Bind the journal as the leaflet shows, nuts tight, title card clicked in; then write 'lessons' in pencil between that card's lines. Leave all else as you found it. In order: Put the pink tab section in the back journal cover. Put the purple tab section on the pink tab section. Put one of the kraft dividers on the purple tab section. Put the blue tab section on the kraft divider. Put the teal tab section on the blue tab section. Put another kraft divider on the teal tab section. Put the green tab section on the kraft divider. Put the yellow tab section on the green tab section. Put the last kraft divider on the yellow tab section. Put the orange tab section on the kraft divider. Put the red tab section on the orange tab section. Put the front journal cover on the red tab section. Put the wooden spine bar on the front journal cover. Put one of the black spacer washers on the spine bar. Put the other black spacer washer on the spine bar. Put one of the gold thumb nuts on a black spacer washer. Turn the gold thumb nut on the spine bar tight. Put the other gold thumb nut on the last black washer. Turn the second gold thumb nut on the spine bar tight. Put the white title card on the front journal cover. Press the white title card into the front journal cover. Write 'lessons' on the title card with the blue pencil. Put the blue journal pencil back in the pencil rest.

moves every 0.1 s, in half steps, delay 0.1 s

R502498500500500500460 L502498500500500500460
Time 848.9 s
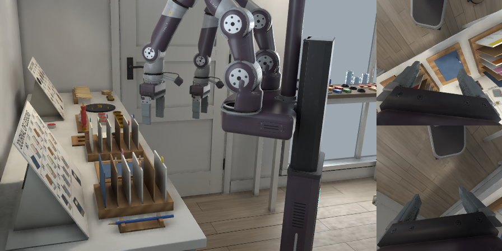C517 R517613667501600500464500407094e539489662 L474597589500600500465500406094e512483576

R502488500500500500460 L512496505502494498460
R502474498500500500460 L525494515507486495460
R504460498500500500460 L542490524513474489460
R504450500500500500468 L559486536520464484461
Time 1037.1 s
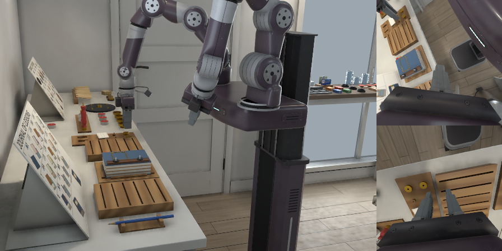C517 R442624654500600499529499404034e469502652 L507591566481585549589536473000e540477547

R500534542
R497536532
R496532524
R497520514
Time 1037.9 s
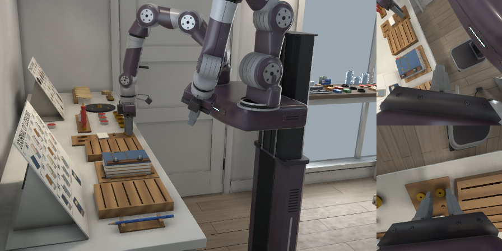C517 R441634665500600500529500404034e465511660 L506591566481585549589536473000e540477547

hold
R502498498
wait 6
R502500498
R502504498
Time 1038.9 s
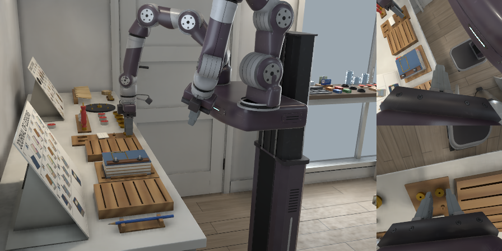C517 R441634665500600500529500404034e465511659 L507591566481585549589536473000e540477547

R502508500
R502508500
R502508500
R502508500
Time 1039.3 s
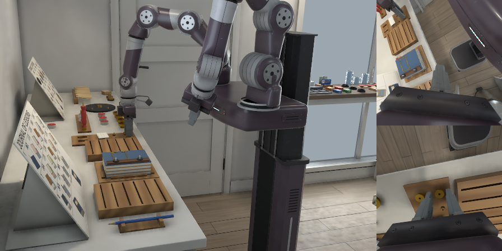C517 R441636665500600500529500404034e464512660 L507591565481585549589536473000e540477547

R502508500
R502506498
R502506498
R502506500
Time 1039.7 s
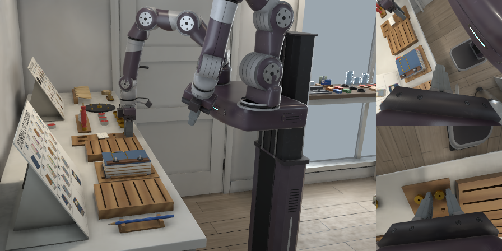C517 R441638665500600500529500404034e464514660 L507591566481585549589536473000e540477547

R502506500
hold
hold
hold
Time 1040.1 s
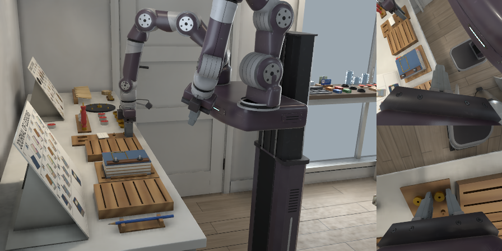C517 R441640665500600500529500404034e463516660 L507591566481585549589536473000e540477547

R502498500500500500474
hold
hold
hold
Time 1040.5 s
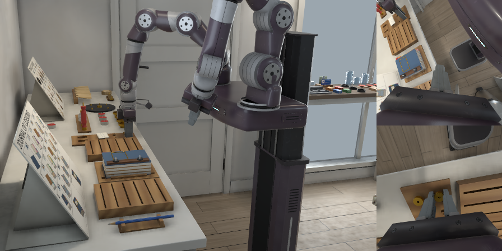C517 R441640665500600500529500404022e463516660 L507591566481585549589536473000e540477547

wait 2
R502486498
R502464498
R505450488
R511448469
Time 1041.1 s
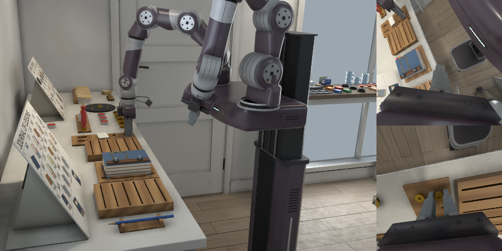C517 R441635665500600500529500404022e464513660 L506591566481585549589536473000e540477547

R518454448
R519460430
R523464412
R527466398498500500500
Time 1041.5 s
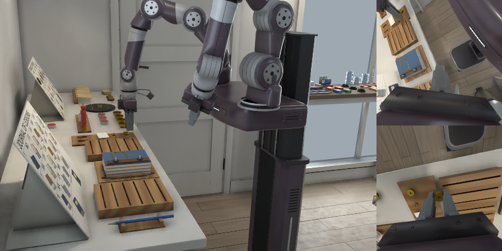C517 R444626653500600501529501404022e469504652 L507591566481585549589536473000e540477547

R529468390
R530470388
R530474386
R532476387
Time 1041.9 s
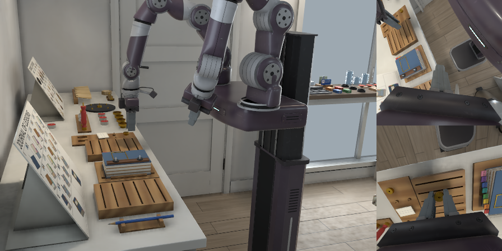C517 R449619630499600501528501404022e474497636 L507591565481585549589536473000e540477547

R530480384
R530484384
R528488384
R530490384
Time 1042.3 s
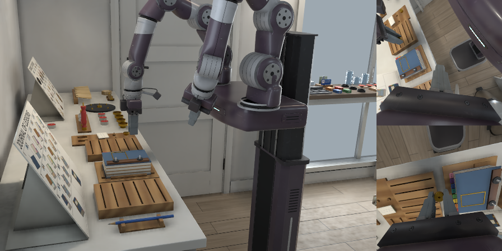C517 R454615605499600501528502404022e481495621 L507591565481585549589536473000e540477547

R530494384
R530498386
R526500400
R523502418
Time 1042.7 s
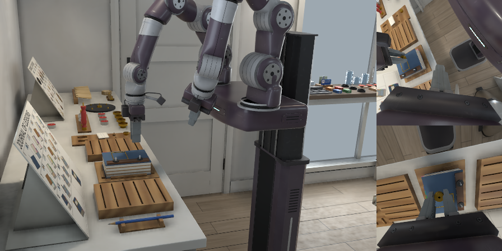C517 R459615581499600501529502404022e487497607 L507591565481585549589536473000e540477547

R517506437
R510512459
R506512477
R503506490
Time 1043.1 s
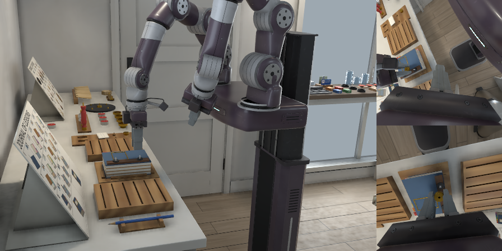C517 R462617569500600501529501404022e489501600 L507591565481585549589536473000e540477547

R502500498498500500500
R502498502
hold
hold
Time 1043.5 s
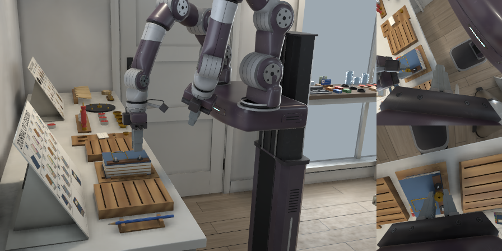C517 R462617568500600500529500404022e489502599 L507591565481585549589536473000e540477547

hold
hold
hold
hold
hold
R502500504
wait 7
R504502504
R508506505
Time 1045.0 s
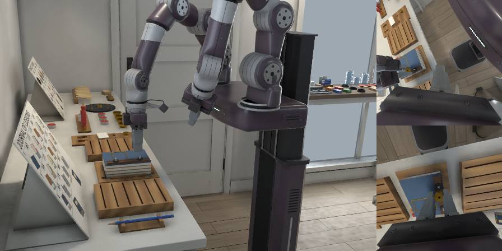C517 R462617568500600500529500404022e489502599 L507591565481585549589536473000e540477547

R508508505
R508506505
R508506505
R506506503
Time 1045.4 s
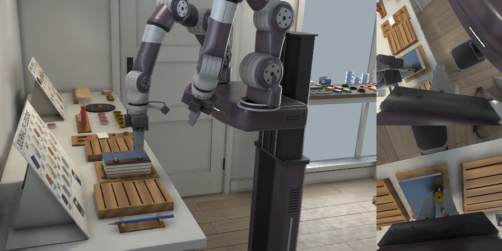C517 R463619569500600500529500404022e489503598 L507591565481585549589536473000e540477547

R506506503
R506506503
R504508502
R502510502
